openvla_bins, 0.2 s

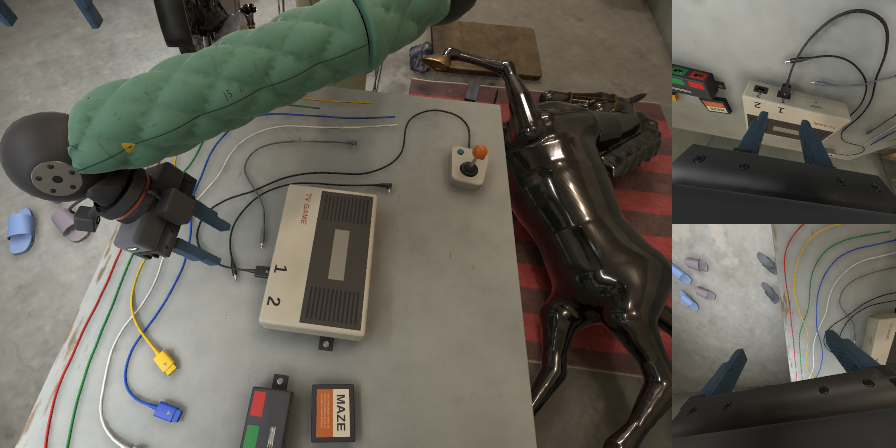R -395 -288 474, -1 44 90, 100 2 0, 110. L -176 26 503, 48 44 76, 12 -89 44, 44. Camera 1415, 2 -44 -90

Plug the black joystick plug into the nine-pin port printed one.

done
